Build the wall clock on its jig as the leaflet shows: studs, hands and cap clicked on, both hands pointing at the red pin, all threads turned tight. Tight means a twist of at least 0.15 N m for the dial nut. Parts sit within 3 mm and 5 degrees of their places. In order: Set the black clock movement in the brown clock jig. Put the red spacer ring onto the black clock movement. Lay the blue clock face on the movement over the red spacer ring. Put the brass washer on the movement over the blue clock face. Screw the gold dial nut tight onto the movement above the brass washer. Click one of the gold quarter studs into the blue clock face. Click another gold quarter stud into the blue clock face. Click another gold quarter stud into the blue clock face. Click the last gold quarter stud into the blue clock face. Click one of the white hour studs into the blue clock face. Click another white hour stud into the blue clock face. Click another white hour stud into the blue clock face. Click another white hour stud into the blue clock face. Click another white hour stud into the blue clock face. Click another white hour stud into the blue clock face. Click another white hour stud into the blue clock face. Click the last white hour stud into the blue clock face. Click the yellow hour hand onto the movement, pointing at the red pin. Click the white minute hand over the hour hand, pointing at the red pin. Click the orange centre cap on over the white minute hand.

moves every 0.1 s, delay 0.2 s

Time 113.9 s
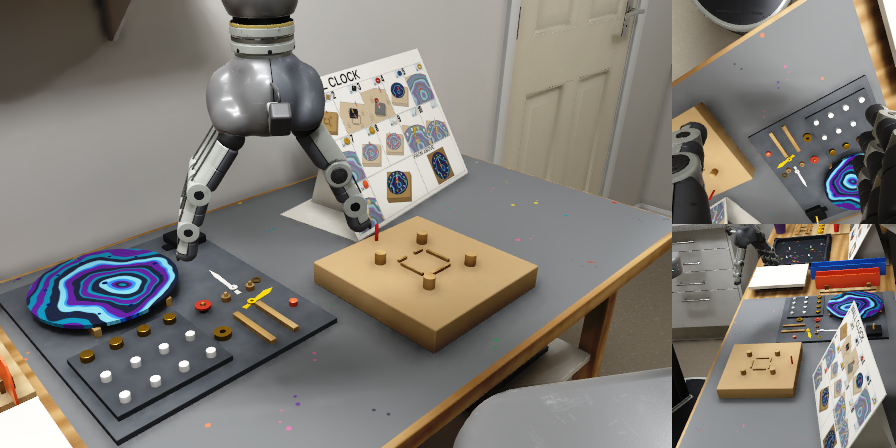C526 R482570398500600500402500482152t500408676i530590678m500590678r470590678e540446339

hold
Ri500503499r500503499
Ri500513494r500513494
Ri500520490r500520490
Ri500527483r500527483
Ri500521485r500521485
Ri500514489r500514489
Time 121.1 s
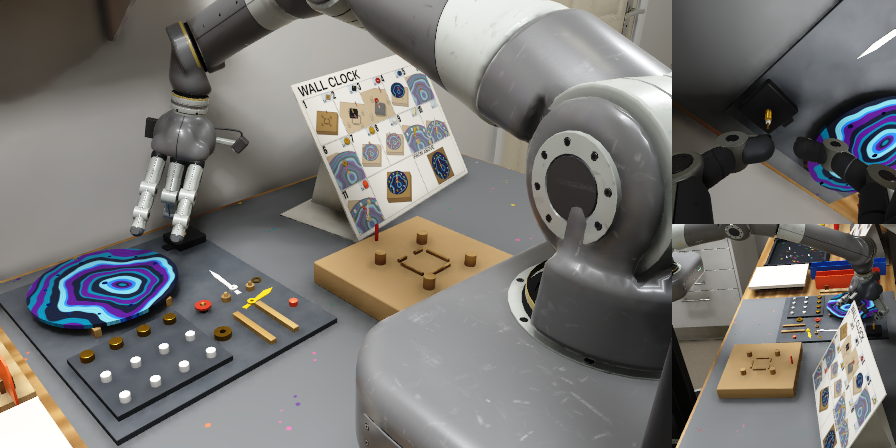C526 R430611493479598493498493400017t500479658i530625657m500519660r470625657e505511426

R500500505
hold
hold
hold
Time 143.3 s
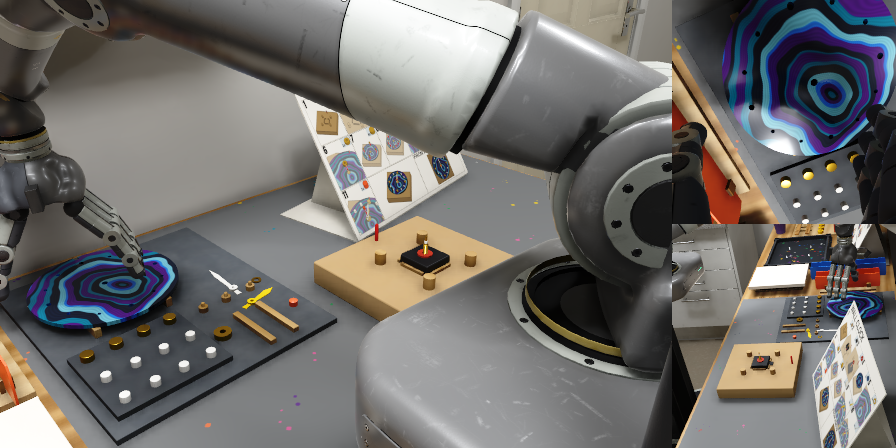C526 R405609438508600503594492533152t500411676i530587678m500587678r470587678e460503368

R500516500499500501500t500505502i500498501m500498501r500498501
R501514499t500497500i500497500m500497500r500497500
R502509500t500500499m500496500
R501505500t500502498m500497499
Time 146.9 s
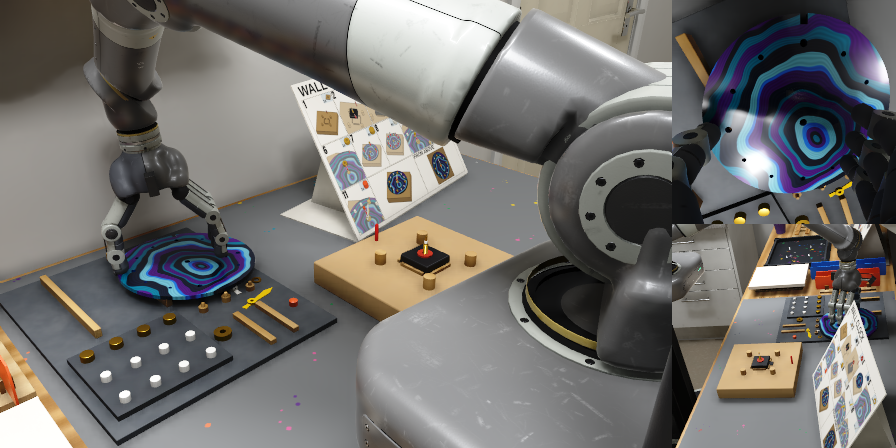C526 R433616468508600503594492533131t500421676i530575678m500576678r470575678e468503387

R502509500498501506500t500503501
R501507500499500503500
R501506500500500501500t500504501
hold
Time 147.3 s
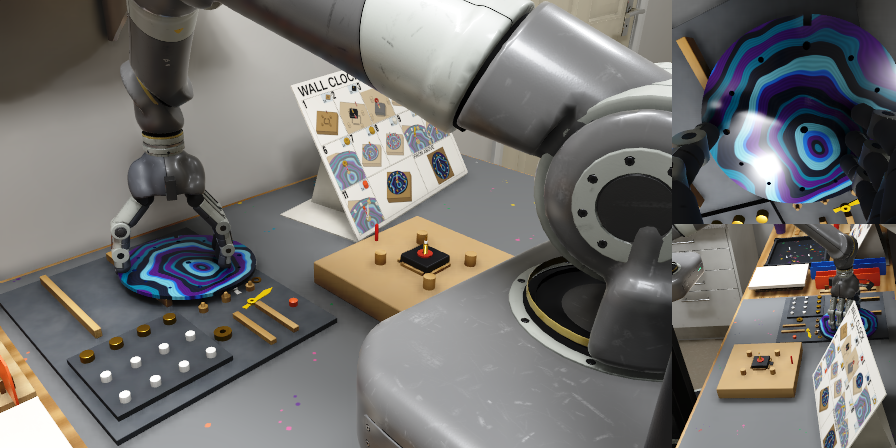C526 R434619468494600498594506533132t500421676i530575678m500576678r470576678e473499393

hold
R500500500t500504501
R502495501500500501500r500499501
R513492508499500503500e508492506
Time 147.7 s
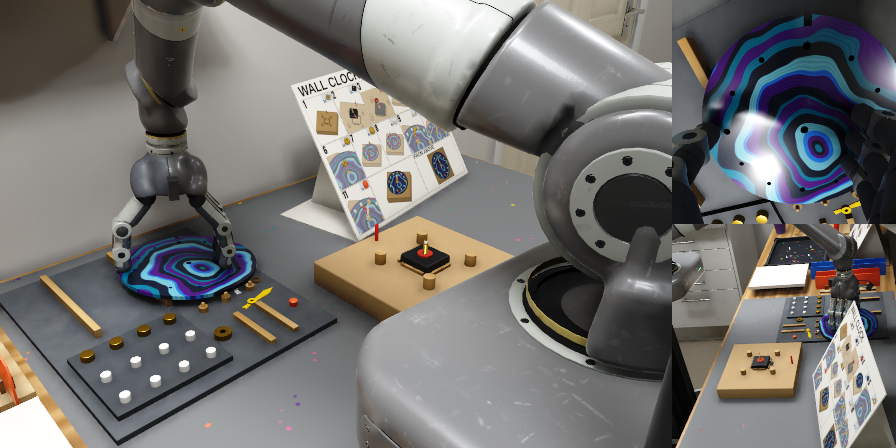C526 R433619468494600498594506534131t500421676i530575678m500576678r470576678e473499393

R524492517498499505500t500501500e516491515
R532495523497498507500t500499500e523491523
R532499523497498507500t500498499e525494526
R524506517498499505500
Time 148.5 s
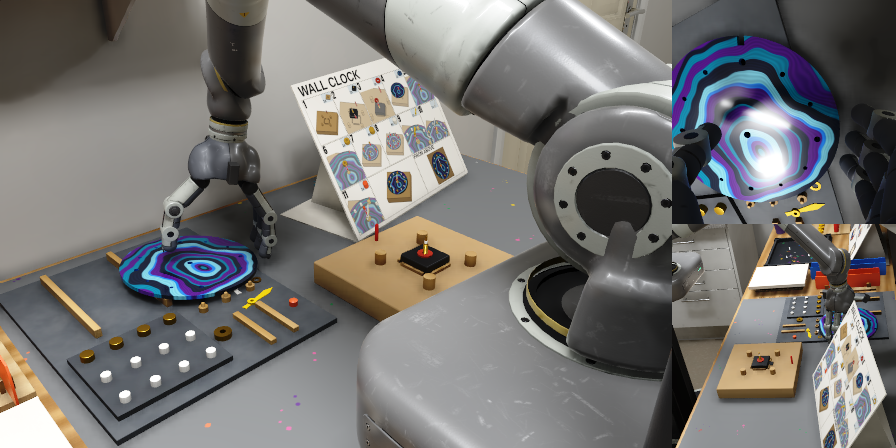C526 R449619480482598493591519536130t500423676i530575678m500576678r470575678e485497405

R488497498500495500500
R486498498500495500500
R486498498500494500500r500499500
R487499498500494500500
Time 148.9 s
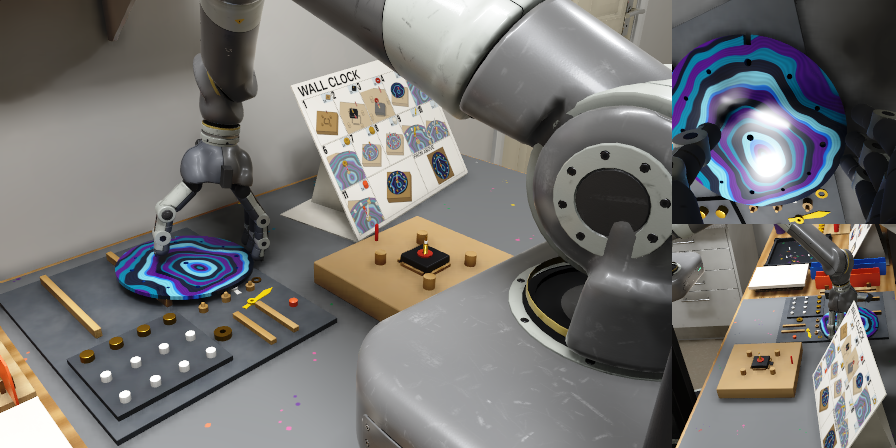C526 R445619479483598492589519540130t500422676i530575678m500576678r470576678e484498405

R487499498500494500500
R487500497500493500500r500499500
R486501496500494501500
R487501497500494501500m500499500
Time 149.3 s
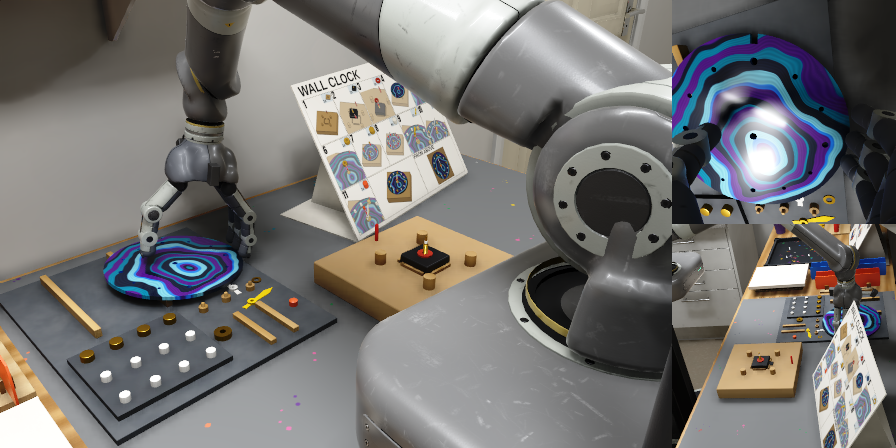C526 R439618478484598490585518550130t500423676i530575678m500576678r470576678e482502405

R488501497500494501500r500498500
R487501496500494501500
R488501496500494500500
R488501496499494500500m500498500
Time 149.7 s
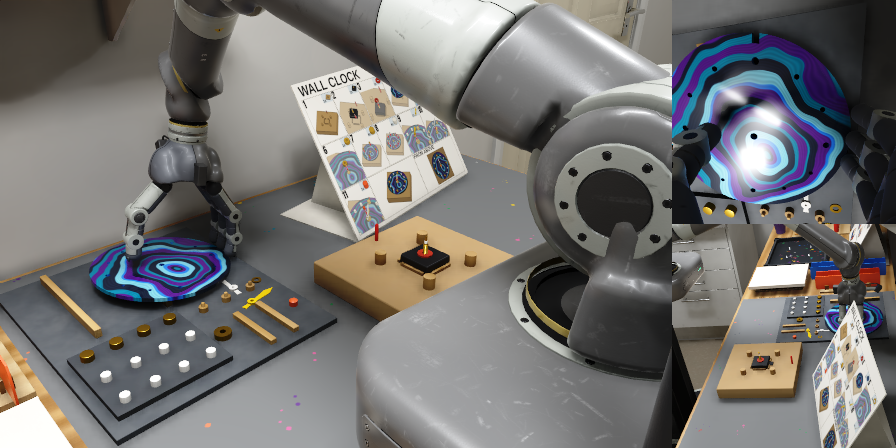C526 R434618477485598489580519557130t500423676i530575678m500576678r470576678e481504405

R490501496499495501500r500498500
R493501497500496501500
hold
R498501499m500498501r500498501
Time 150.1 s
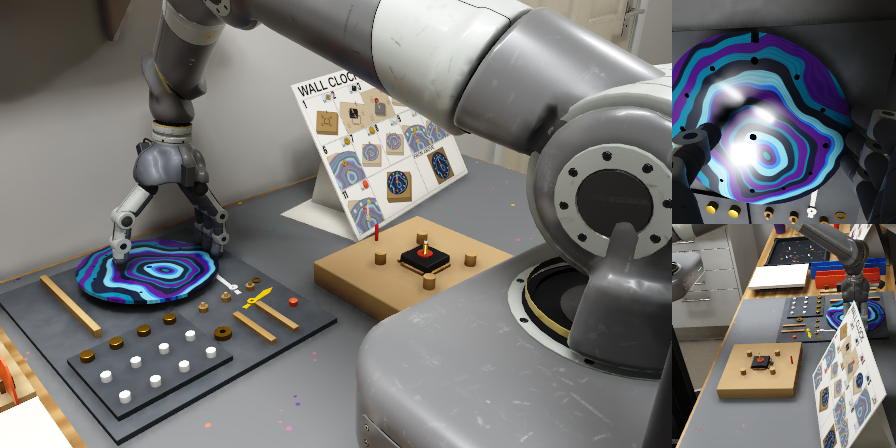C526 R429618475486598488575518563130t500423676i530575678m500576678r470576678e480506405

R499500500
hold
hold
R504500502r500499501
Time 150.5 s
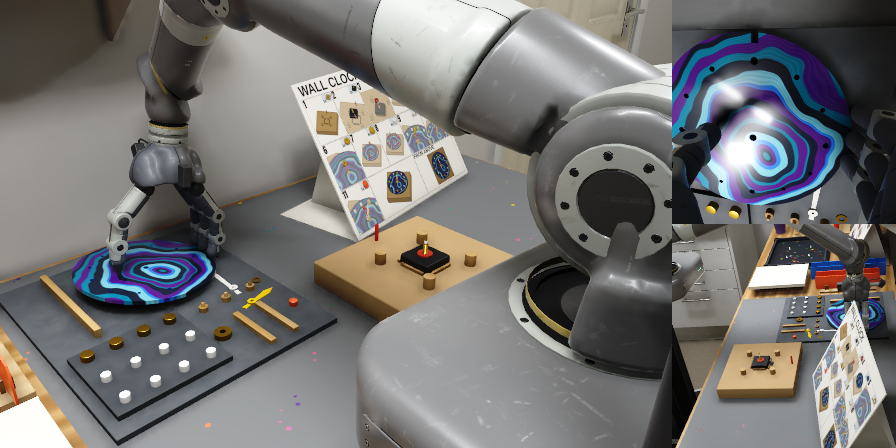C526 R428618474486598488574518565130t500422676i530575678m500576678r470575678e479507405

R508498502500503500500
R512499497501510499500
R514501491502516498500m500501500r500501500
R511502489502519498500r500501499
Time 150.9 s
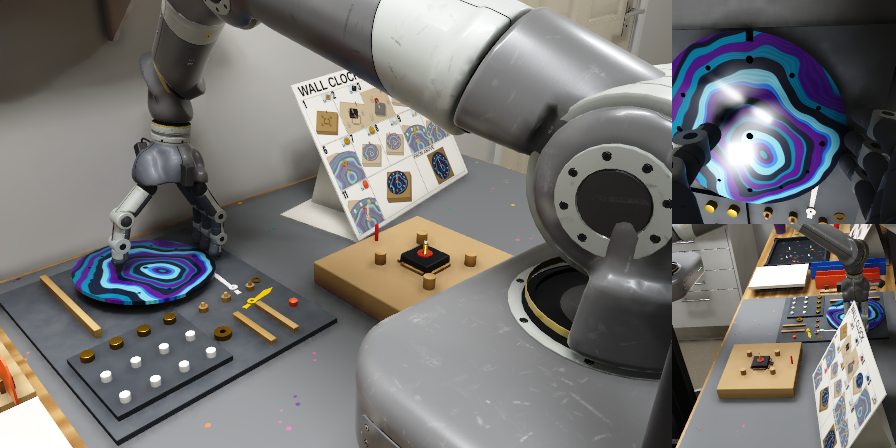C526 R429618475486598488575518563129t500422676i530575678m500574678r470575679e480506405

R507501491501519498500
R504501493501517498500
R503501494501514497500
R500502497501509496500
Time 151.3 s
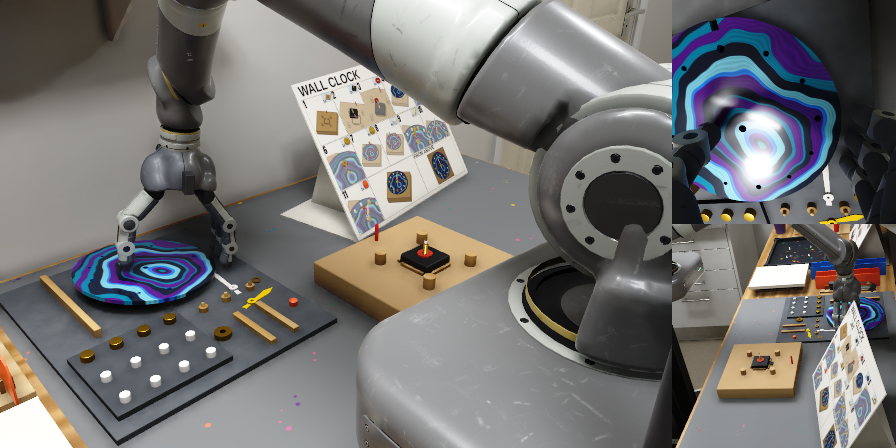C526 R434619471486599494590515541129t500422676i530575678m500575678r470575678e478498398

R498504500501503495500
R498503501501500496500
R499502500
R500502500501500499500
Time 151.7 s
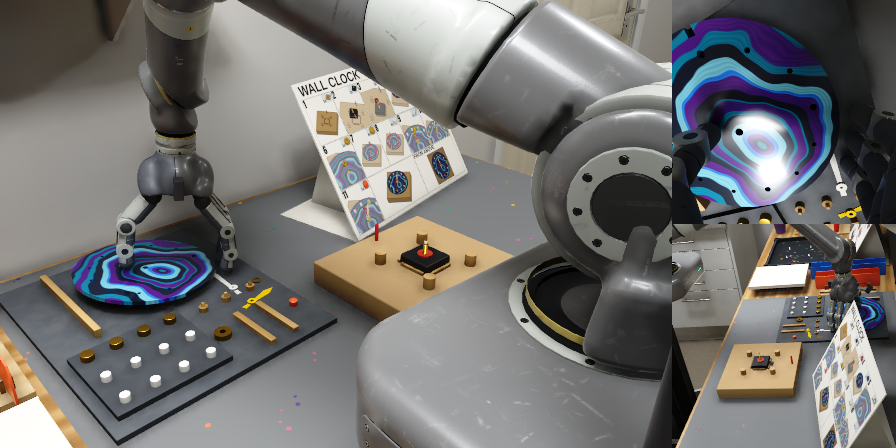C526 R434619470491600497595510528130t500422676i530575678m500575678r470575678e474499394

hold
R500502500500500499500t500501501
hold
hold
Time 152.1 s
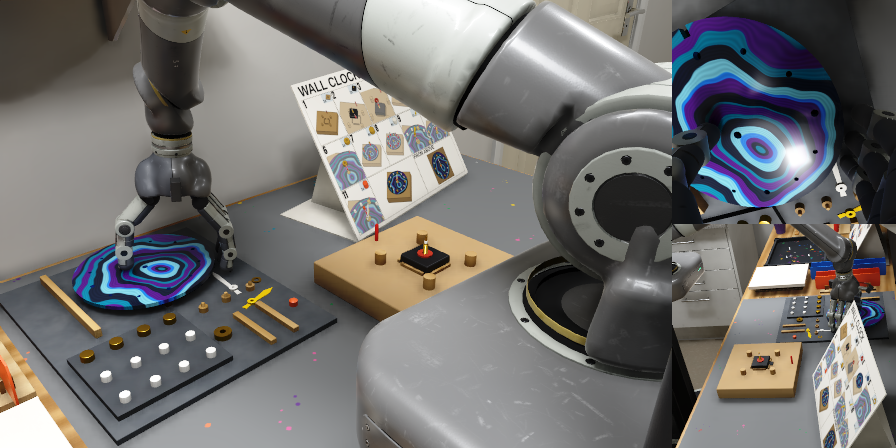C526 R434620470492600498596508528130t500422675i530575678m500575678r470575678e474500394

hold
hold
R496502498
R492502496
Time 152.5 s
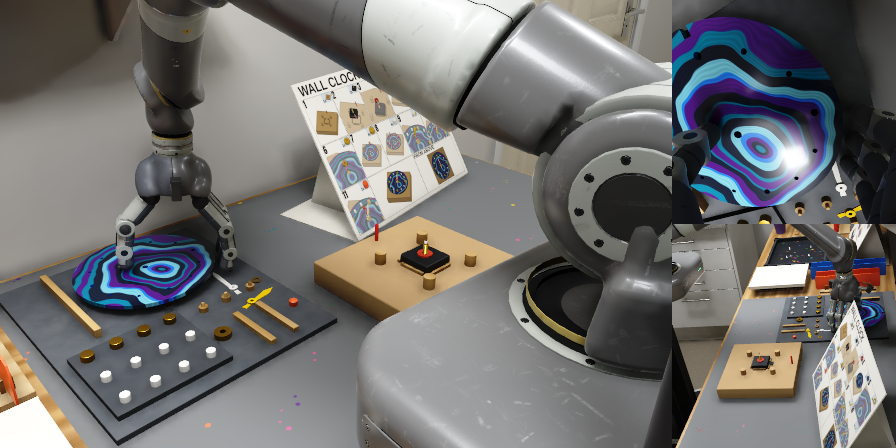C526 R434620470492600498596509528130t500422676i530575678m500575678r470575678e474500394

R490503494500500498500
R491503494
R493502495t500501500
R496501497
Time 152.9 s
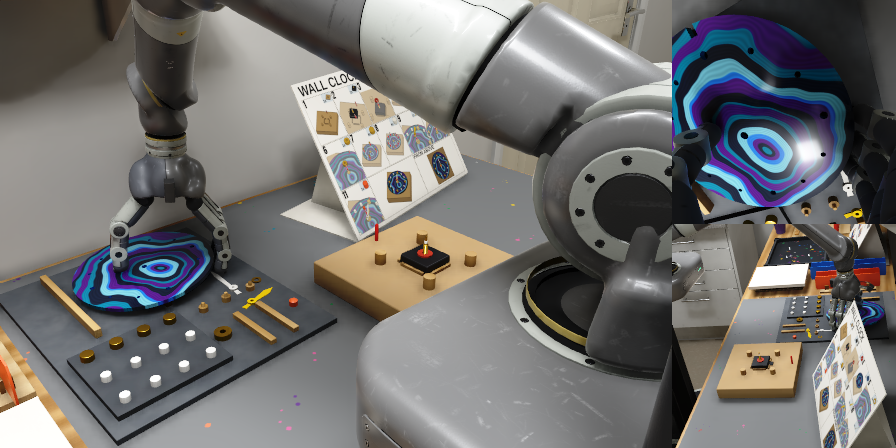C526 R431620468493600498596508528130t500422676i530575678m500576678r470575678e472501393

hold
hold
hold
R501496500499500506500
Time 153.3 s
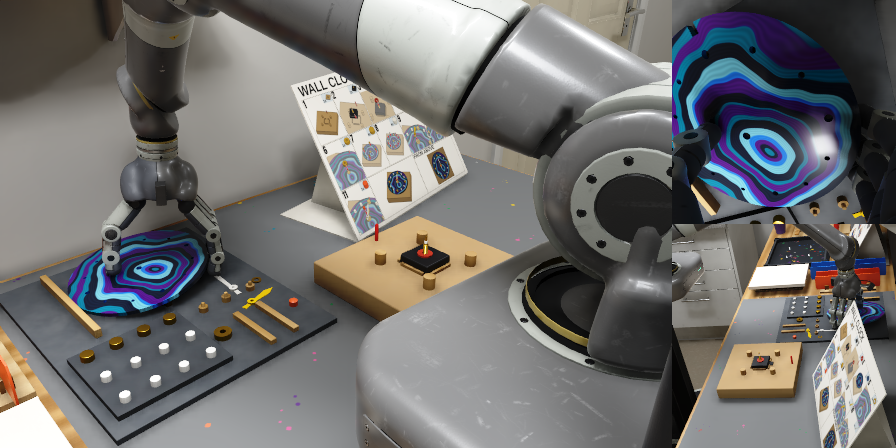C526 R430620467493600498596508528131t500423676i530575678m500576678r470575678e472501392

R502492500496500513500m500498499
R504488501495500517500t500499500m500499500
R505487502494500519500
R506487502494500520500
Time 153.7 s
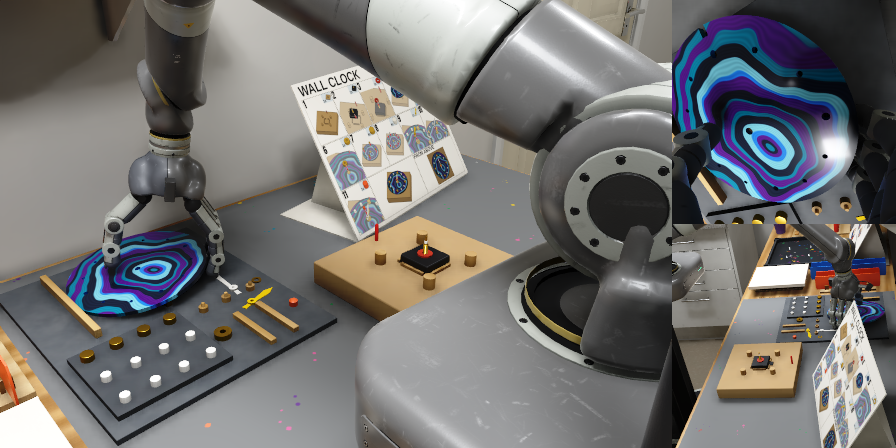C526 R430618467480598494594521528129t500423676i530576678m500575678r470575678e476497395

R508488502494500520500t500504500i500495500m500495500r500495500
R510489503494500518500t500505500r500494500
R511491504495500516500t500509500i500491500m500492500r500494500
R510494503496500515500t500509500i500495500m500501500r500494500
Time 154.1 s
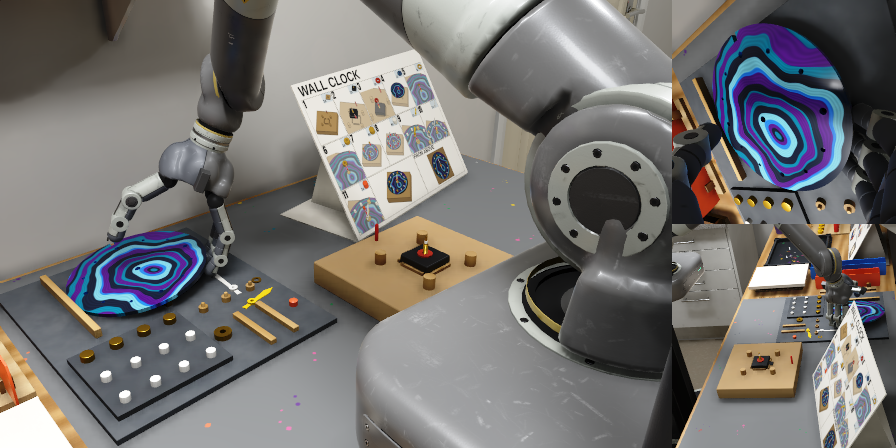C526 R432613468454588486584548525126t500424676i530573678m500573678r470573678e490489405

R510497503496500512500t500508500i500492500r500491500e521505518
R509500503496500510500t500507500r500499500e515507514
R506501502497500508500t500507500i500491500e513507512
R506503501t500507500i500494500
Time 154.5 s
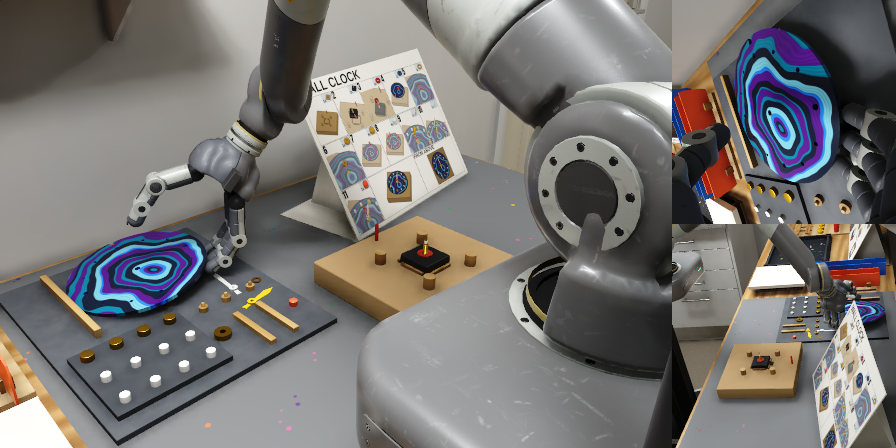C526 R436610469437576482573565521116t500433676i530565678m500572678r470565678e502489414

R505504501t500506500i500491500
R503505501t500506500i500495500
R504505501t500505500i500492500
R504506501t500505500i500489500
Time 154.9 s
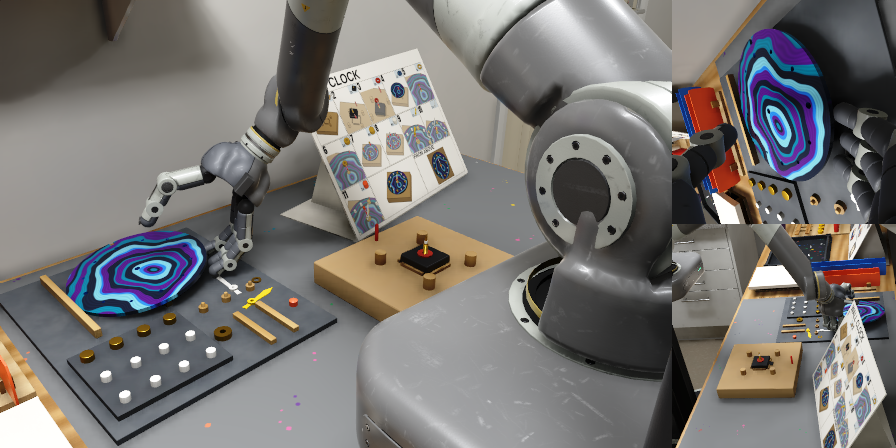C526 R438611470434572480569569520105t500441676i530555678m500569678r470567678e506491418

R505507501t500505500i500491500
R505508501t500504500i500501500
R504508501t500504500i500503500r500504500
R504509501t500505500
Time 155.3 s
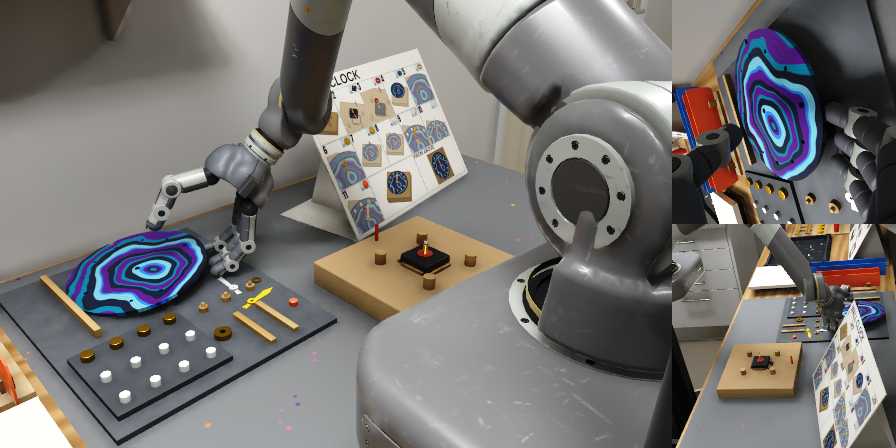C526 R439612470433572480569569520095t500445676i530547678m500563679r470563678e506491418

R504510501t500508500
R503512501t500511500
R502512500t500511500
R501512500t500512500
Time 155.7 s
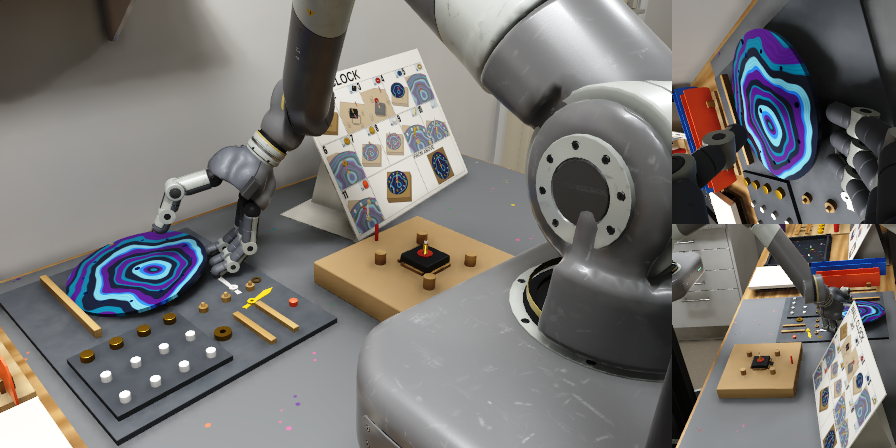C526 R440613470434572480569569520082t500453676i530550678m500558679r470558678e506492419

R499513499t500505499i500494500m500497499r500496500
R498513499t500514496i500487499m500490499r500489499
R495511498t500524493i500480498m500484499r500483499
R490507496t500528491i500480497m500484499r500484499
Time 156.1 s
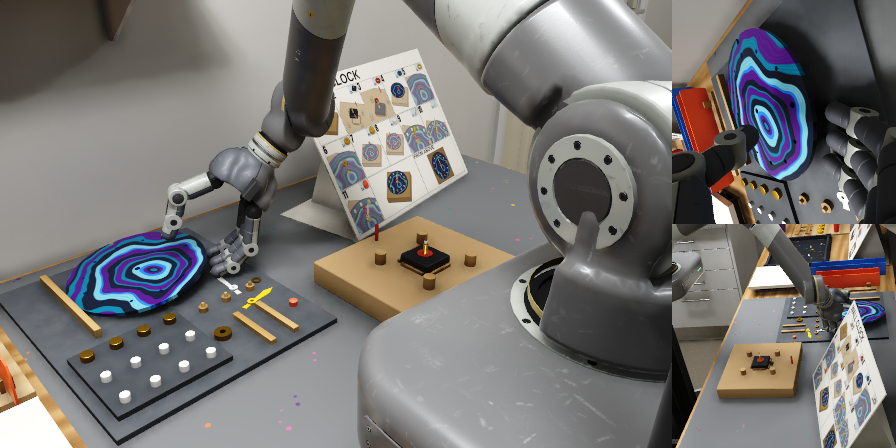C526 R441614471435573481570568520067t500462676i530547678m500553678r470552678e506493419

R490503496i500484498m500487499r500486499
R495502499t500514496i500487498m500488498r500487498
R500502500t500508499i500490499m500491499r500490499
R502503500
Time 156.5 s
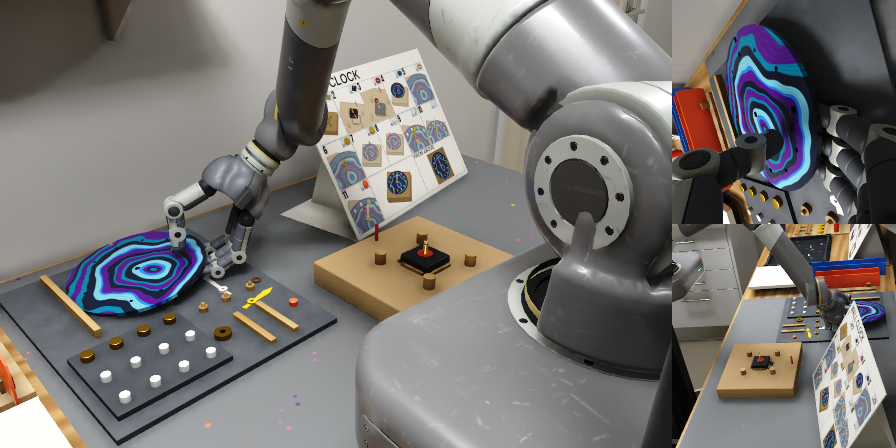C526 R438617469434572480569569520022t500489667i530526675m500535677r470533676e505494419

R503503501t500502501r500498500
R504503501500500502500t500502500r500499500
R505502502499500504500t500504498i500496498m500498499r500498499
R505500501498500506500t500511496i500489498m500491498r500491498
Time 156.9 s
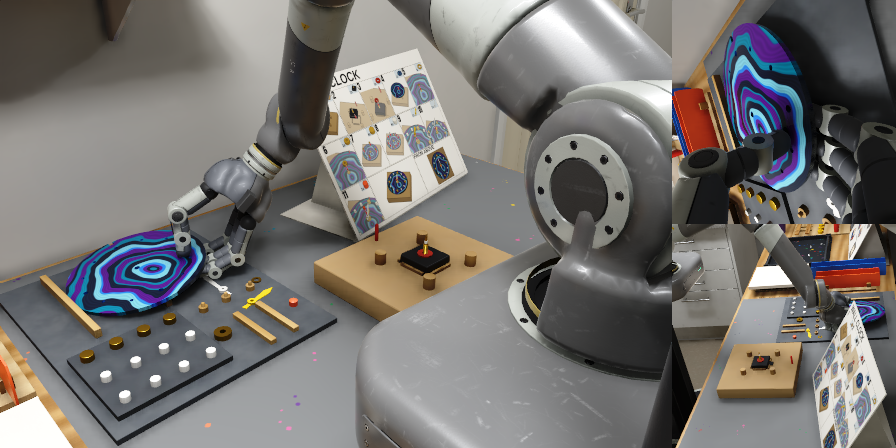C526 R438618470433572480569570520010t500494668i530520675m500528676r470526676e505495420

R504497501498500508500m500493499
R504495501497500510500t500510497i500489498m500494499r500492499
R504495501497500511500t500511496i500488497m500495500r500491499
R503495501497500509500t500512495i500487496m500494499r500490498
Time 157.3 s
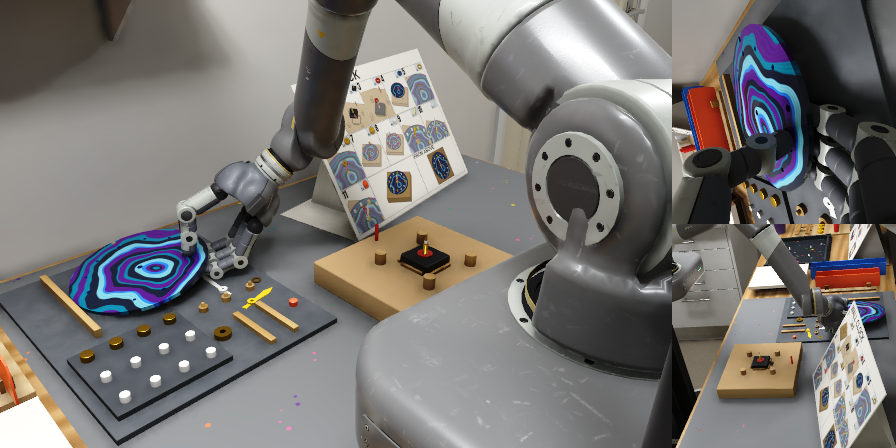C526 R440617470425562478560578517002t500497668i530518676m500522675r470523676e512499425

R502495501498500507500t500513494i500487496m500494499
R501497500499500504500t500515492i500486495m500493498r500489497
hold
Rt500516492i500485495r500489497
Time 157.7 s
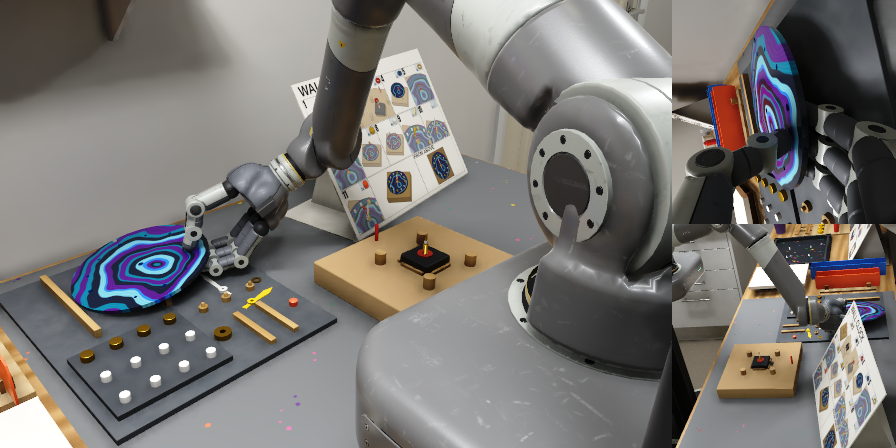C526 R441615470419554476551584515001t500497670i530517677m500521676r470522676e517501428

hold
R500500500500500501500
R500498500500500502500
R501496500499500504500t500517490i500484494m500492498r500487496
R501493501498500506500
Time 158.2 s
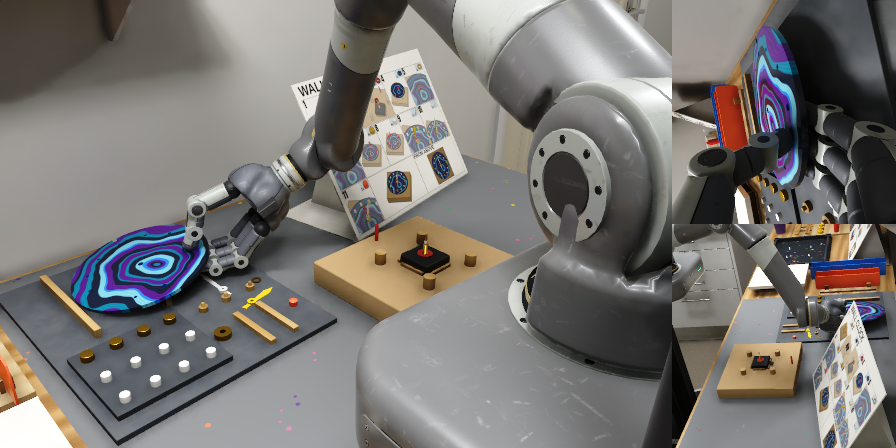C526 R441615470418552476550585515000t500497671i530517678m500521676r470523677e518502428

R502491501498500508500
R502488501497500511500
R503485500496500513500
R503481500496500514500
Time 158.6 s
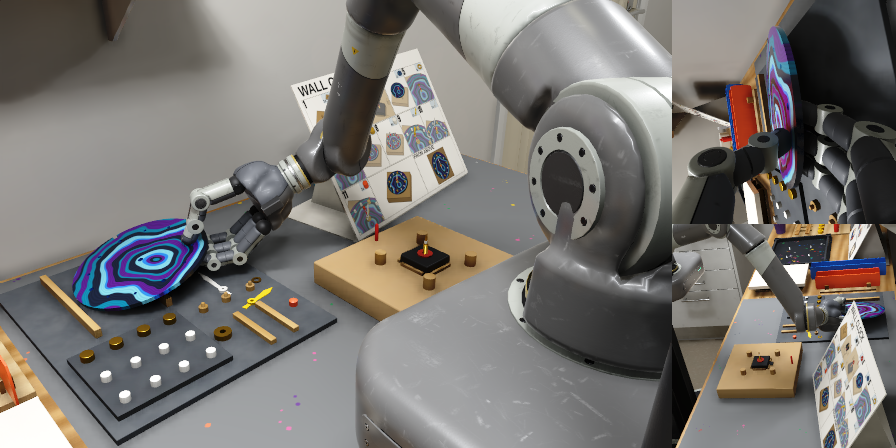C526 R441611471413541474540591512000t500496671i530517677m500520676r470522677e523505431

R502477501496500514500t500519488m500494498
R502470501496499515500
R505463501495499515500
R519462501496500512500m500494499r500489497
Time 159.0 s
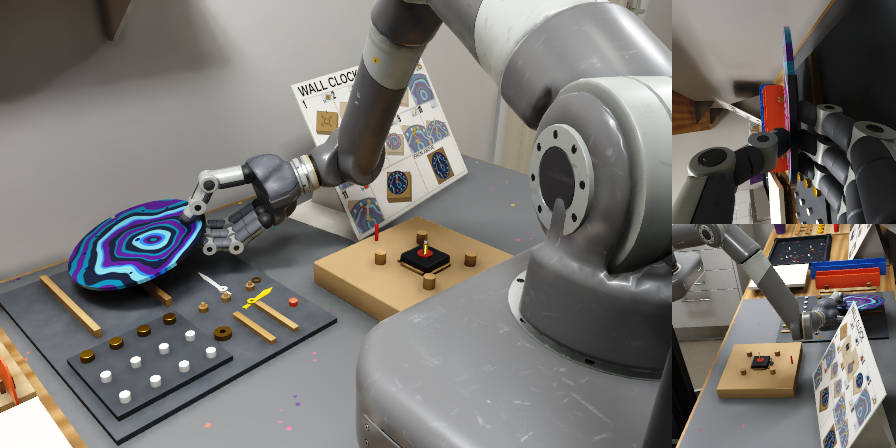C526 R442602471407524473523597507001t500496672i530516677m500520676r470522677e529507433

R534467500497500509500
R547479499498499505500
R554491499499498503500
R557497499t500520487
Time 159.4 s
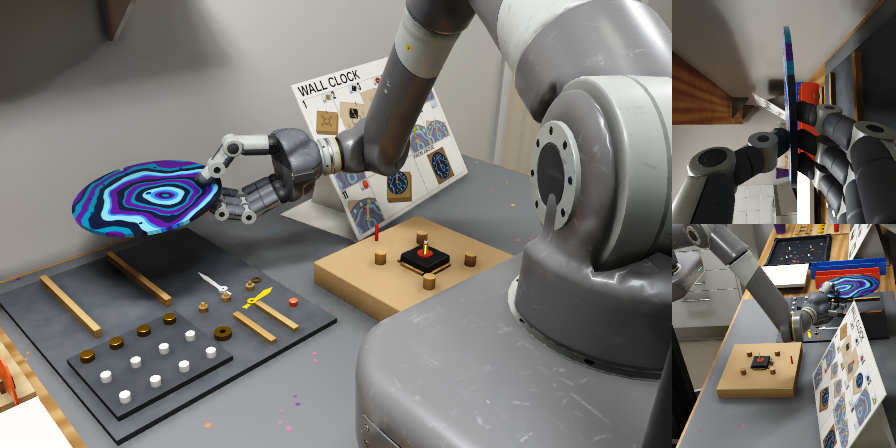C526 R456586471404508472508600502001t500496672i530516677m500520676r470522677e542502433

R558499499500498501500
R558499499
R558499499
R558499499
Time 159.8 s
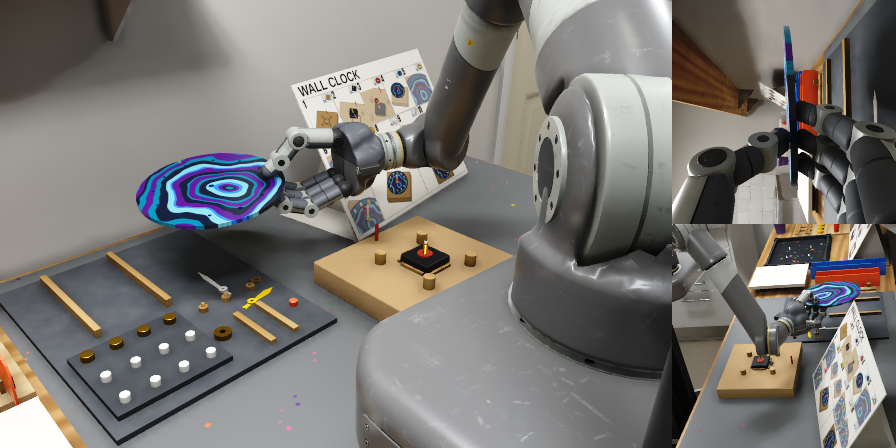C526 R478585470405508471507600503001t500496672i530516677m500520676r470522677e553501433

R557500499499498501500
R557500499t500521486m500495499
R557500500500498500500
R558500499500498500500
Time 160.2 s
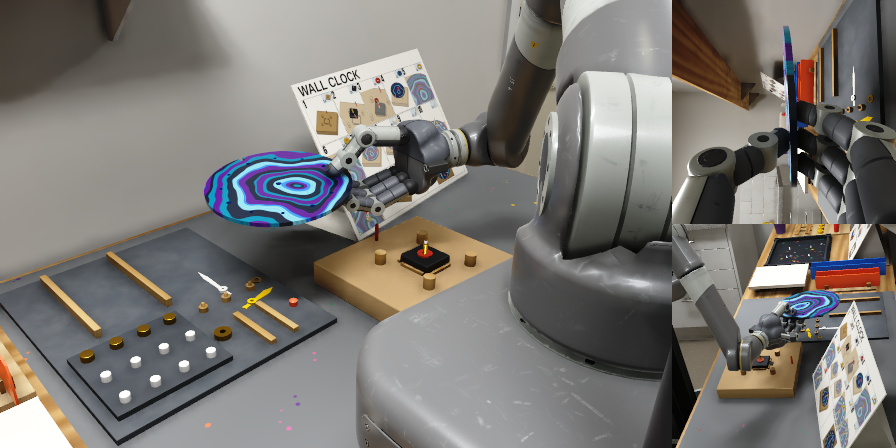C526 R506584470405507470507600502001t500496672i530516677m500520677r470522677e572501430

R558500499
R558501499500498501500
R557502499
R555504499
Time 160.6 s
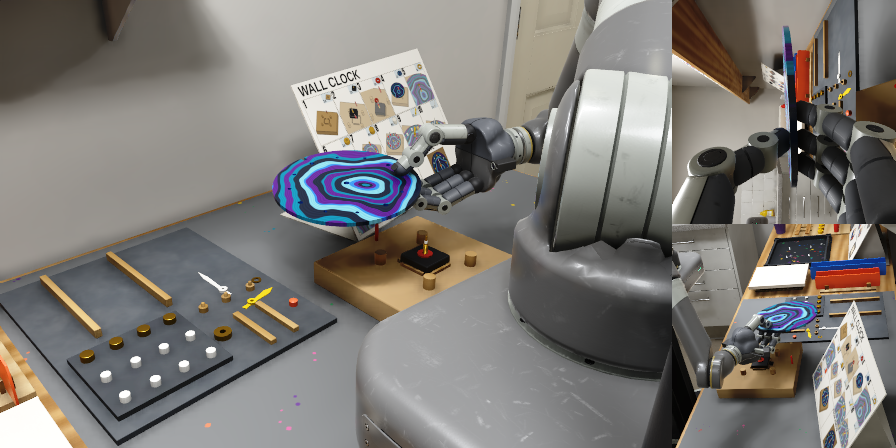C526 R528584470405508469507600502001t500496672i530516677m500520677r470523677e582504427

R550508499
R538515499
R523520500t500522485r500489497
R511519500
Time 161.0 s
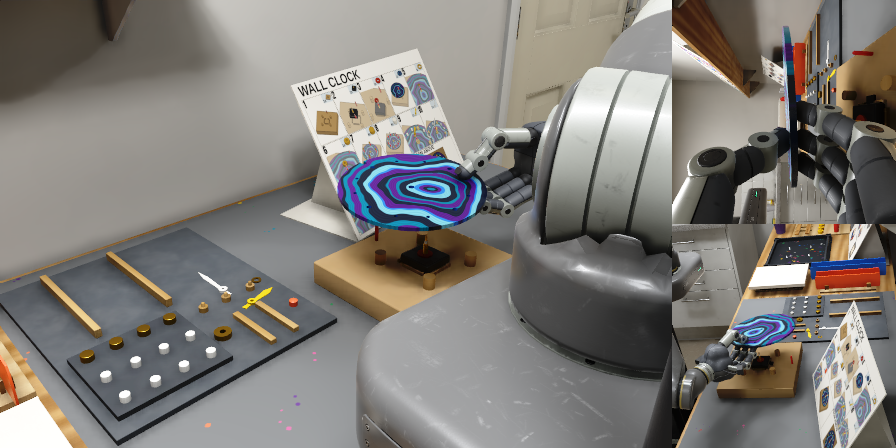C526 R551586469406508468507600503001t500496672i530516677m500520677r470523677e596511423

R504514499500499500500
R501509499
R499504500
R499502500499500501500
